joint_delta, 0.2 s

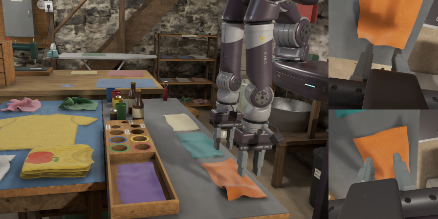R joints -23 45 31 105 0 -1 112, 343 -70 83, 0 0 -100, -100 0 0, 36. L joints -14 49 23 114 1 -7 -76, 341 119 84, 0 0 -100, -100 0 0, 36. Torso joints 840. Base. Camera 749 837 486, -20 -94 -28, -98 20 3

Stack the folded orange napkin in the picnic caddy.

R484519501529502451511500 L491500541503494457515500 T503 B500500500
